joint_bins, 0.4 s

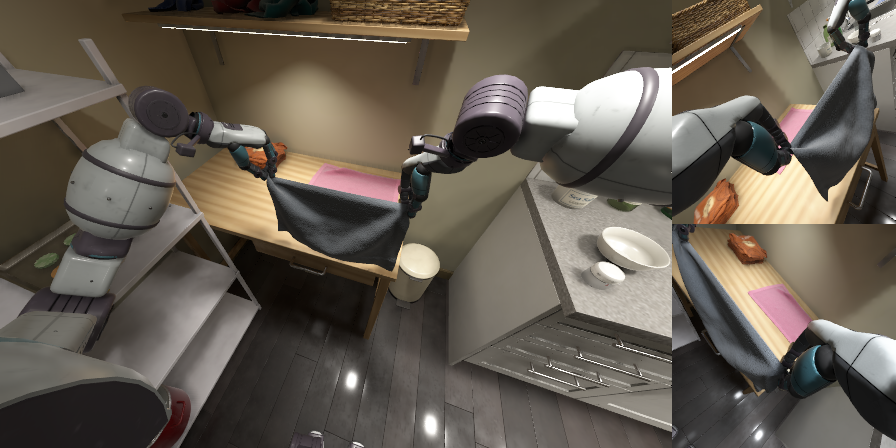R joints 112 49 -94 125 74 -73 62, 568 -77 1129, -22 -1 -97, 93 30 -22, 0, tips 19 51 152, 29 70 155, 6 67 153. L joints 38 47 1 119 73 -84 -12, 618 313 1141, 16 -13 -98, -72 66 -20, 0, tips 21 -51 152, 28 -70 155, 6 -65 152. Torso joints 532. Base. Head 12 48. Camera 151 16 1507, 65 14 -74, 21 -98 0

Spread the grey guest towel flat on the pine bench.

128 128 128 128 128 128 128 0 128 128 128 128 128 128 128 128 128 128 128 128 128 128 128 128 1 128 128 128 128 128 128 128 128 128 128 128 128 128 128 128
